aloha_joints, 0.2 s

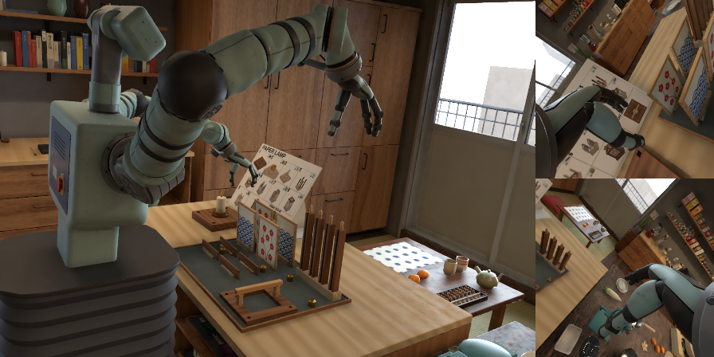R joints 36 128 -8 104 145 -83 42, 379 -407 525, 0 0 -100, 100 0 0, 81, tips 13 -10 103, 18 89 104, 3 89 105. L joints 73 77 -81 92 100 -38 16, 565 313 194, 4 -3 -100, -90 44 -5, 56, tips 12 -6 104, 18 -74 105, 3 -74 106. Torso joints 304. Base. Camera -240 -1074 664, 53 81 -27, 85 -53 8
[1.271, 1.335, -1.408, 1.598, 1.749, -0.660, 0.281, 0.69, 0.012, -0.006, 0.104, 0.018, -0.074, 0.105, 0.003, -0.074, 0.106, 0.630, 2.238, -0.138, 1.815, 2.530, -1.446, 0.728, 1.00, 0.013, -0.010, 0.103, 0.018, 0.089, 0.104, 0.003, 0.089, 0.105, 0.304, 0.000, 0.000, 0.000]

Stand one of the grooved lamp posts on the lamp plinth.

[1.383, 1.242, -1.468, 1.605, 1.682, -0.705, 0.497, 0.69, 0.012, -0.005, 0.105, 0.018, -0.074, 0.105, 0.003, -0.074, 0.106, 0.633, 2.237, -0.141, 1.815, 2.531, -1.446, 0.728, 1.00, 0.013, -0.010, 0.103, 0.018, 0.089, 0.104, 0.003, 0.089, 0.105, 0.304, 0.000, 0.000, 0.000]
